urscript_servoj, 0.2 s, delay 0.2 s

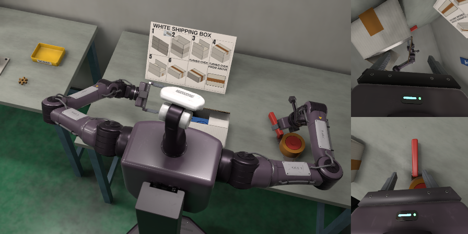R joints 52 72 -60 86 -64 1 67, 528 -394 107, 28 26 -93, 55 -84 -7, 70. L joints 49 66 -78 92 -18 51 14, 486 150 162, 11 -97 -20, 87 0 49, 104. Torso joints 820. Base. Camera -529 -125 1639, 53 11 -84, 25 -97 3
servoj([0.9115, 1.2510, -1.0484, 1.5024, -1.1138, 0.0247, 1.1649]) # right
rq_move(94) # right
servoj([0.8575, 1.1493, -1.3631, 1.6049, -0.3223, 0.8950, 0.2436]) # left
rq_move(14) # left
set_torso([0.820])
set_base([0.000, 0.000, 0.0000])

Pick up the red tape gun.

servoj([0.9247, 1.2276, -1.0560, 1.4910, -1.1153, -0.0788, 1.1925]) # right
set_base([0.000, 0.000, -0.0001])
